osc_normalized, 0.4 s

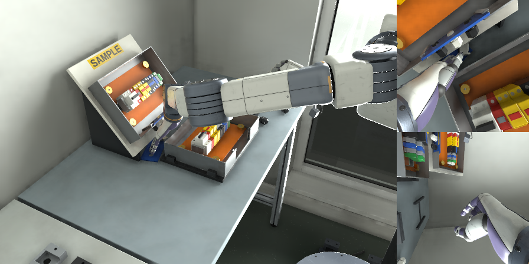R 497 -120 191, 83 -41 -37, 55 72 43, 17, tips 15 24 124, 15 69 126, 7 43 74, -10 41 66, -22 39 59. L 593 264 41, -39 -23 -89, -86 -26 44, 31, tips 56 -104 74, 27 -144 96, 5 -155 100, -18 -145 98, -39 -120 89. Base. Camera -140 972 837, 55 -60 -59, -73 -68 0

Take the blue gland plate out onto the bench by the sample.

[0.000, 0.000, 0.000, 0.000, 0.000, 0.000, 0.66, 0.000, 0.000, 0.000, 0.000, 0.000, 0.000, 0.000, 0.000, 0.000, 0.000, 0.000, 0.000, 0.000, 0.000, 0.000, 0.006, -0.026, 0.002, 0.001, 0.006, -0.003, 0.36, 0.000, 0.000, 0.000, 0.000, 0.000, 0.000, -0.004, 0.002, 0.000, 0.000, 0.000, 0.000, 0.000, 0.000, 0.000, 0.000, 0.000, 0.000]
